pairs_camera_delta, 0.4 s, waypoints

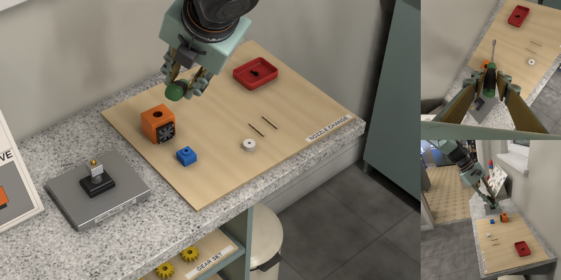R -51 -110 1307, -20 33 92, 83 55 -1, 32. Base. Camera 1053, -1 -72 -70

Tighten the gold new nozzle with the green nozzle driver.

position x=-60 y=-8 z=-48 rotation rx=-20.9 ry=+1.1 rz=+18.0 grip=-32 | base forward=+0 left=+0 turn_left=+0.0
